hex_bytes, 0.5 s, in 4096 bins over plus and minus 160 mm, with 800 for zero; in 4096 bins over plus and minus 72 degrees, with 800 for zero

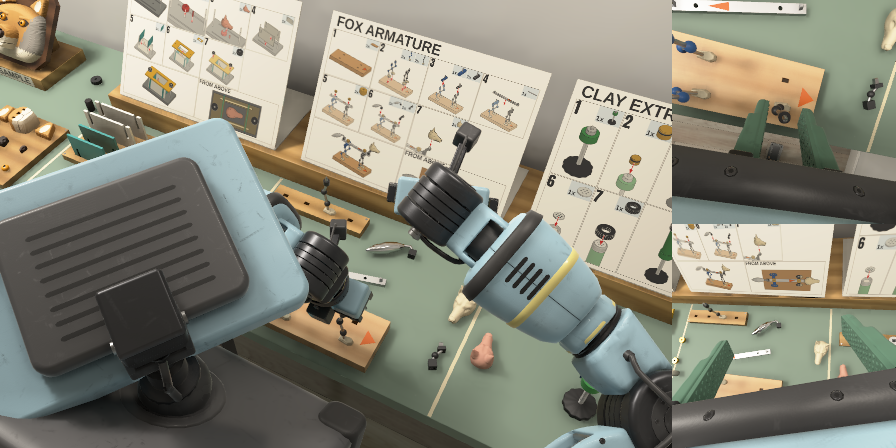R 132 673 620, 16 71 69, 98 0 -22, 110. L -14 872 571, 16 94 30, 89 0 -47, 31. Base. Camera 991, -2 76 65, 100 3 0

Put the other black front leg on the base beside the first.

77CA9277E78D803875000BC55D27E07C57F68B6B86800800800
